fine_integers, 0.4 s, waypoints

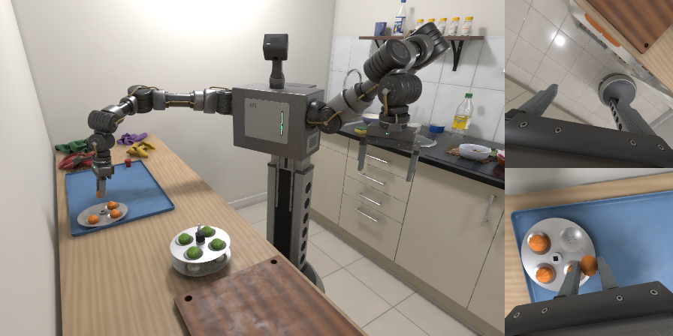R 637 -458 72, 19 -6 -98, -29 -96 0, 31. L 387 527 320, 0 0 -100, 0 -100 0, 110. Base. Camera 1187 655 643, -76 -52 -39, -57 82 0
63679,-45846,7214,30656,-4599,3125,3117,38744,52696,32034,-31409,-1,-7,11000,0,0,0

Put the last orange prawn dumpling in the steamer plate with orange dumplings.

69572,-44271,6986,30555,-4574,3243,2821,38787,52725,31994,-31419,-1,3,11000,5,0,1
